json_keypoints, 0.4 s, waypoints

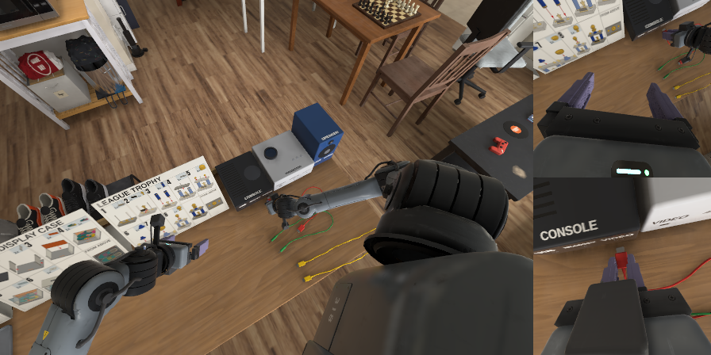R 337 -358 48, 41 -25 -88, -53 -85 0, 20. L 443 -33 337, 11 -42 -90, -92 -39 7, 94. Base. Camera 191 -54 980, 22 -39 -90, -87 -50 0
{"right": {"points": [287.9, -327.4, 153.8, 347.1, -341.0, 48.4, 326.1, -374.7, 48.5]}, "left": {"points": [430.5, 17.3, 445.4, 390.9, -54.7, 341.1, 495.7, -10.7, 333.1]}, "base": [0.0, 0.0, 0.000]}

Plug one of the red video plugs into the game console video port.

{"right": {"points": [292.6, -331.6, 153.8, 346.6, -353.6, 48.5, 336.0, -370.6, 48.5]}, "left": {"points": [430.1, 17.4, 445.3, 390.4, -54.7, 341.0, 495.3, -10.7, 333.0]}, "base": [-0.2, 0.2, -0.001]}
